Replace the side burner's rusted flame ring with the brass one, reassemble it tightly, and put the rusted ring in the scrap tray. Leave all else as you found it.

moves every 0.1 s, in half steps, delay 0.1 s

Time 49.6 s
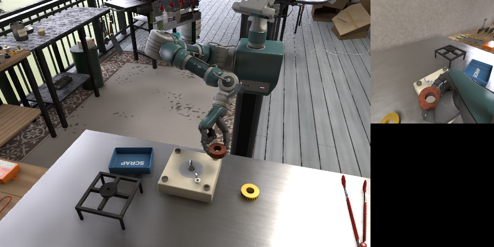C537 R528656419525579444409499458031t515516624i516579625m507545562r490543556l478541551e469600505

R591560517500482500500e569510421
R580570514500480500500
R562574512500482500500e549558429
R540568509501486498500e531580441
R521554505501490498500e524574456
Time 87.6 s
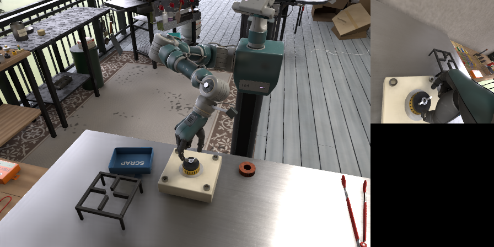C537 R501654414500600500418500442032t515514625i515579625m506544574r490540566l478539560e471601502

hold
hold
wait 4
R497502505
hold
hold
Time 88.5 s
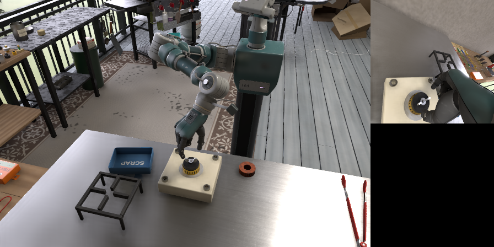C537 R501652414500600499419500441032t515514625i515580625m506544574r490540566l478539560e471601502

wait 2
Rt500497500i501504501m499499504
Rt500489501i503512502m499505523
Rt500480500i505517501m499528544
Rt500478498i506520497m497552542
Ri506513497m500554525
Rm503532506
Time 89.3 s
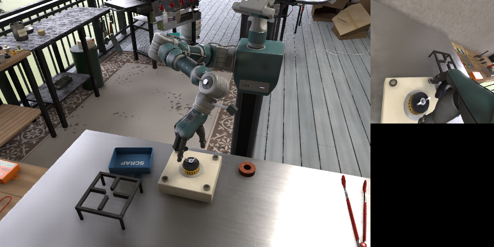C537 R501652414500600499419500441074t515495625i520599626m503570619r490540566l478539560e471601503

Rt501497499m503516500
hold
Rt500499500
Ri500503499m500501500
R494498501t500509502i500498500m500496500
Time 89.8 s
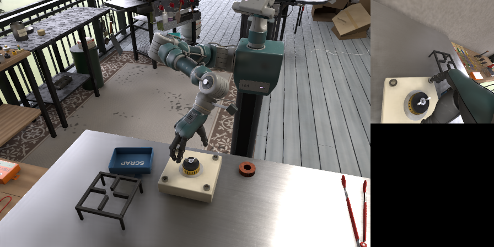C537 R501652414500600499419500441096t515488623i524603625m507606625r490540566l478539560e471601502

R482488497496506499500t500512501i500492500m500491500
R463478494490512498500t500512501i500490500m500488500
R436476487483520496500t500504500i500493499m500488500
R412480480479528495500t500504500i500499499m500495500e508494496
R395490473476534496500m499500500e507500493
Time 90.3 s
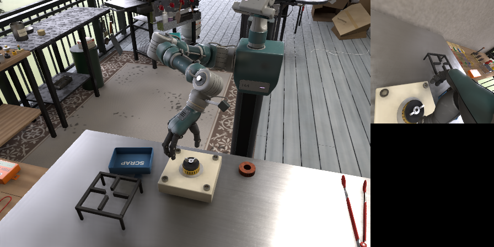C537 R493648411501600492414497449078t515500624i524592626m507594625r490540566l478539560e469601505

R389498471473534496500t500510500i500497500m500497500r500500499l501500499e506508485
R387508470473536496500t500501500i500497500m500498500r500500501l501500500e505516482
R384514471473536496500t500506500i500495500m500495500r500500499l500500499e508518479
R387522470473536496500t500497500i501500500m500499500r500500501l500500501e511522474
R389526471473536496500i500501500m500501500e514524469
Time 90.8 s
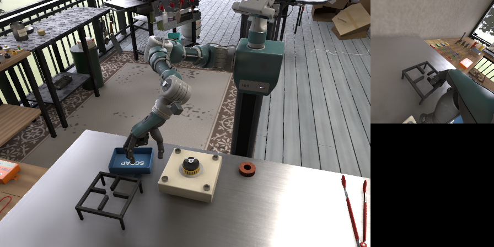C537 R463648402500595469402493480068t515506625i524589625m506590625r490540566l479539559e465606506

R391534471473536496500e521526463
R396540471473534496500m500501500
R409544473475532497500
R424544479478528497500
R450538485484520499500l500500499
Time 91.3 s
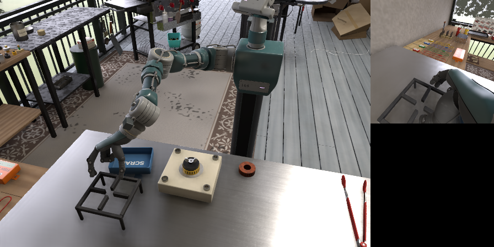C537 R432657392489585448401497517071t515504625i524590625m506590625r490540566l479539560e468619498

R470528491491512499500
R488516496496506499500
hold
R499502502
hold
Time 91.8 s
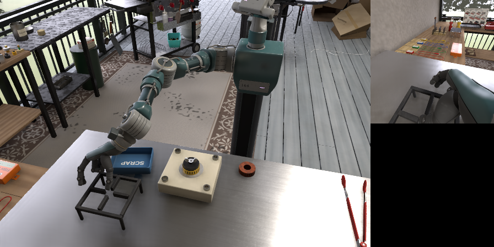C537 R427662390485581443403500525071t515504625i524590625m506590625r490540566l478539559e469622495

hold
hold
R498502499
hold
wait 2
R499516502
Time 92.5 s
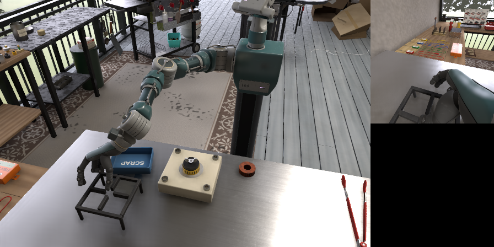C537 R427662390485581444403499525071t515504625i524590625m506590625r490540566l478539559e470622495

R499528502
R496534502
R496528502497500500500
R499518502
R499508502500500500500
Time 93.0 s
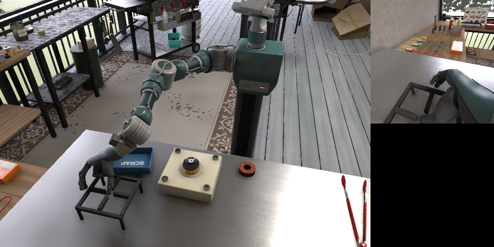C537 R427668390485581443403499525071t515504625i524590625m506590625r490540566l478539559e469625495

hold
Rt500502500i500497500m500497500
Rt499508500i500491500m500492500
Rt499511500i500488500m500488500
Rt499511500i500488500m500488500
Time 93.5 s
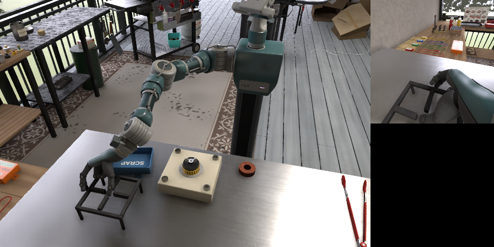C537 R427669390485581443403499525066t516506625i524586625m506587625r490540566l478539559e469625495

Rt499500500i500499500m500499500
Rt500514499i499495500m500495499r500500498l501501499
Rt501529495i499488499m500488497r500500497l501501498
Rt502539490i498481497m499481495r500500497l501500497
Rt502537491i498480497r500500497l500500497
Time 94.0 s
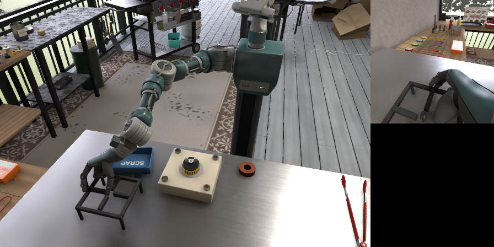C537 R427669390485581443403499525056t516511625i524582626m506582626r490540565l479540558e469625495

Rt503539490i498477496m499478494r500500497
Rr500500497l501501498
Rr500500497l501501498
R499502502
R499500502m500479494r500501497l500500498
R499488502
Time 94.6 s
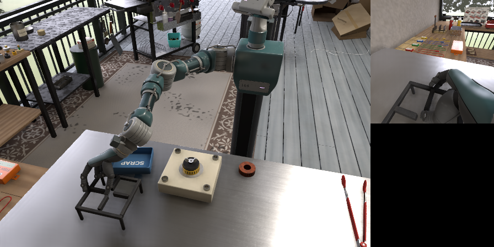C537 R427669390485581443403499525055t516512625i524582626m506582626r490540559l479540554e469625495

R500474503l500501498e514472490
R516448509
R535426517t505540489i498479496r499501499l500501499
R549414527497502498500t509540489
R562420531498502496500
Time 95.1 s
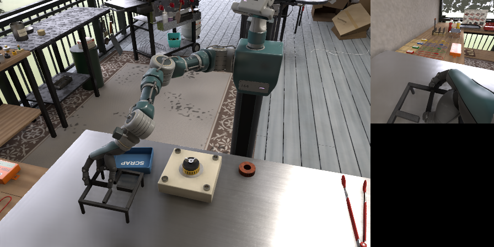C537 R430660391484581443403498525054t510512624i524580625m507582625r490541557l479541551e468619498

R569432534t511540489r500501499e507444515
R575442535501500496500e512446511
R580450539e513454506
R585458539e515460503
R588466542498500496500e518462498
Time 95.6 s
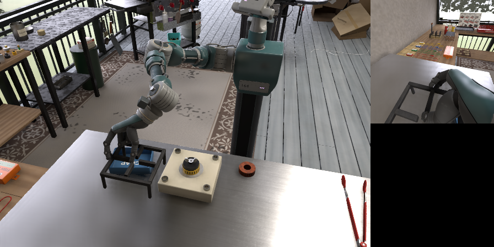C537 R450642400484581443403499526055t513511625i523580625m507581625r490542556l478542551e465607506

R590476543499502494500t510541489r500501500e523466492
R590486543e527470485
R591500541e529476479
R589518540e531484473
R581534537499500494500e531492466
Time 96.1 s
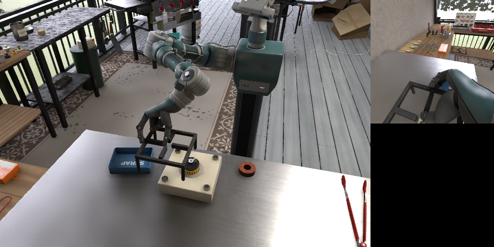C537 R477638412485581443404501527055t515511625i523580625m507581625r490543556l478542551e466601508

R563546529e528500463
R541552521e527506461
R519548511500502497500e525508464
R505534506e523504470
R500516503e523498474
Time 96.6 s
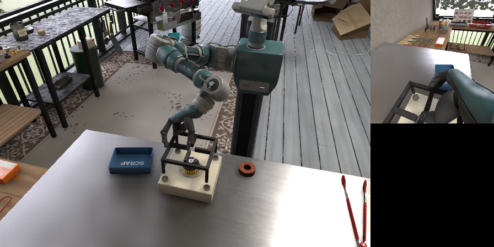C537 R490650417485581443404502528055t515511625i523580625m507581625r490543556l478542551e467604505

Re523494477
R498496503
hold
R498496503499500494500
hold
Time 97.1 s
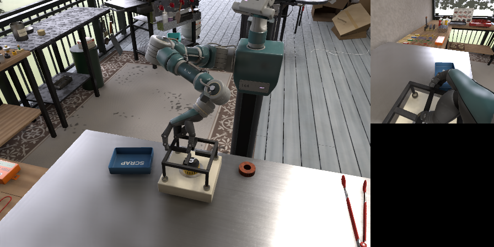C537 R490652417485581443404502528055t515511625i523580625m507581625r490543556l478542551e467604505

R497500505
R495504507501498496500
R495506507
R497504505
R498506503498500496500
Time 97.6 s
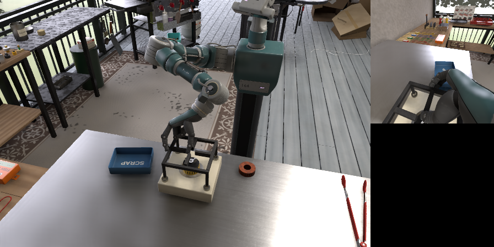C537 R490653418487582443404504527055t515511625i523580625m507581625r490543556l478542551e466605505

R498508503
R498510503
R498512503
R499508504
R499502504
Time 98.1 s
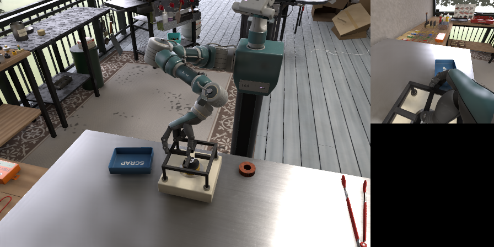C537 R490656418488581443404505527055t516511625i523580625m507581625r490543556l478542551e466606505

hold
hold
R496502502500500500500t505532494i499485498m499486497
Rt502511499i500495499m499495499
Rt500499500i500501500m500501500
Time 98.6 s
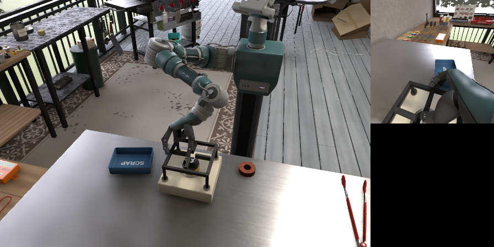C537 R490656418487581443404503527055t516510625i524580625m506581625r490543556l478542551e466606505

Rt500499500i500501500
Rt500499500i500502500m500502500
Rt501499500i500503500m500502500
Rt501496499i500505500m500506500r500499501l500499501
R498498503t500491499i500510500m500510500r500500503l500498504
